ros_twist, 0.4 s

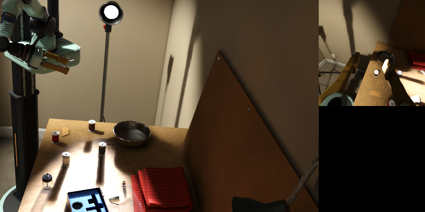R 307 -78 1167, 51 80 -34, 81 -57 -12, 56. Camera 1354 -883 1741, -52 71 -48, 76 64 14

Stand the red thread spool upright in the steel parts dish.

twist: {linear: {x: 0.042, y: -0.102, z: -0.158}, angular: {x: -0.46, y: 0.24, z: -0.42}}
gripper: {position: 0.056}
